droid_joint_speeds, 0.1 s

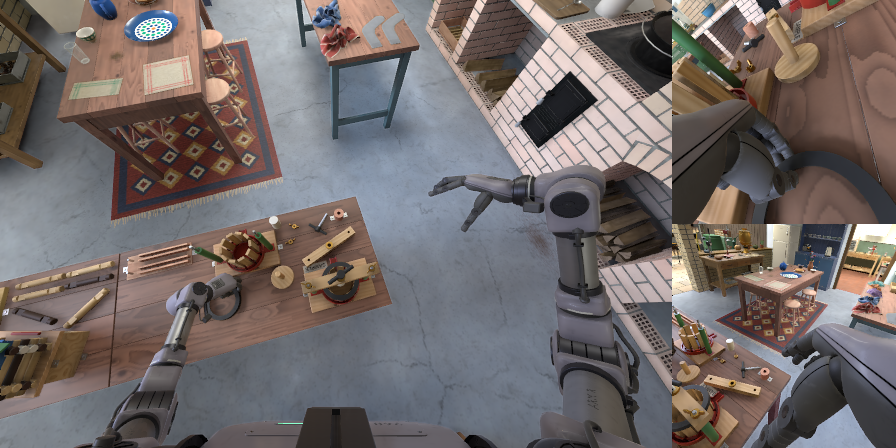R joints 16 47 116 84 -86 9, 461 -292 459, -26 42 -87, 86 52 0, 96, tips 15 -12 123, 26 105 124, 5 106 125, -16 106 122, -40 102 103. L joints -11 28 72 66 -49 -74, 296 419 16, -6 6 -100, -71 70 9, 11, tips 15 -33 124, 22 -59 125, 5 -59 125, -11 -40 60, -27 -38 55. Torso joints 694. Base. Head 0 69. Camera 216 0 981, 36 0 -93, 0 -100 0

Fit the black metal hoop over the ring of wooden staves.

[0.00, -0.01, 0.00, 0.00, 0.00, 0.00, 0.00, 0.000, 0.000, 0.000, 0.000, 0.000, 0.000, 0.000, 0.000, 0.000, 0.000, 0.000, 0.000, 0.000, 0.000, 0.000, -0.13, 0.08, 0.27, -0.05, -0.03, 0.21, 1.00, 0.000, 0.000, 0.000, 0.000, 0.000, 0.000, 0.000, 0.000, 0.000, 0.000, 0.000, 0.000, 0.000, 0.000, 0.000, 0.001, 0.000, 0.000, 0.00, 0.00, 0.00]
